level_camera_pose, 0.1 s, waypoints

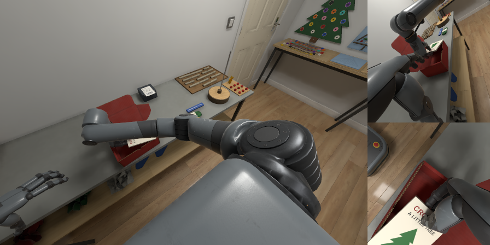R -300 576 339, 50 73 46, -65 67 -35, 6, tips 16 34 124, 24 57 125, 6 56 126, -14 58 123. L -469 495 47, 9 98 18, -42 20 -88, 96, tips 17 37 107, 32 -130 106, 6 -131 107, -20 -130 104. Base. Head -37 52. Camera 1469, 0 78 62, 100 0 0
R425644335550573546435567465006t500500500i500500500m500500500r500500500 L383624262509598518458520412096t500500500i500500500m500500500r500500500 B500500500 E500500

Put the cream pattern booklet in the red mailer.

R421649333549574546434566464000t504509498i499494498m500494496r501492497 Lt500501500 E502500
